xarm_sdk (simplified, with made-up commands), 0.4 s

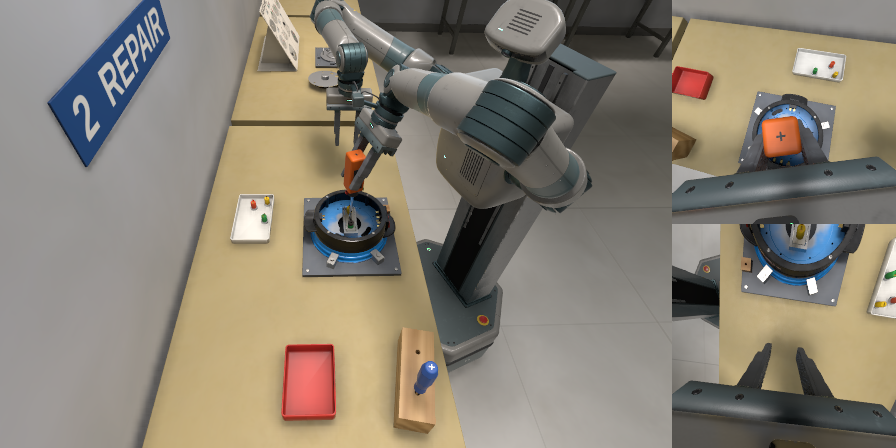R 367 -256 158, 0 0 -100, 93 -36 0, 46. L 466 -22 220, 42 -1 -91, -2 -100 0, 42. Base. Camera 809 615 839, -29 -61 -74, -92 40 3
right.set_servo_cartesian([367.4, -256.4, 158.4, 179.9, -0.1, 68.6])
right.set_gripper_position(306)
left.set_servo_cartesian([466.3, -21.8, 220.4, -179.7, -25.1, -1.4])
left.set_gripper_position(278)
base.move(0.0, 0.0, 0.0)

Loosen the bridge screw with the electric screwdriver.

right.set_servo_cartesian([368.1, -256.4, 158.2, 179.9, 0.0, 68.6])
left.set_servo_cartesian([466.9, -21.4, 211.3, -180.0, -24.6, -1.2])
left.set_gripper_position(212)
base.move(0.2, 0.2, 0.0)
